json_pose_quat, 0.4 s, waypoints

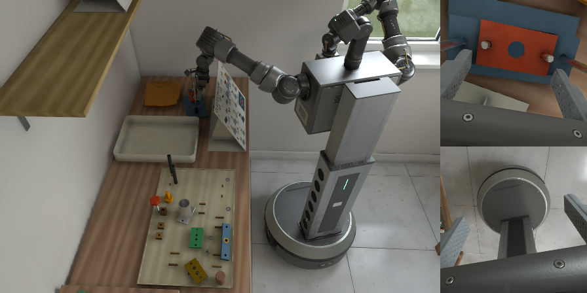R 377 -87 995, 0 0 -100, 0 -100 0, 110. L 503 580 903, 3 25 -97, 100 -7 1, 92. Base. Camera -987 758 2063, 67 -13 -73, -22 -98 -2
{"right": {"position": [0.377, -0.087, 0.995], "rotation": [0.000, 1.000, 0.000, 0.000], "gripper": 0.110}, "left": {"position": [0.503, 0.580, 0.903], "rotation": [0.082, -0.725, -0.677, -0.097], "gripper": 0.092}, "base": [0.000, 0.000, 0.000]}

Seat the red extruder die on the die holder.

{"right": {"position": [0.377, -0.087, 0.994]}, "left": {"position": [0.504, 0.579, 0.910], "rotation": [0.082, -0.728, -0.674, -0.097], "gripper": 0.086}}
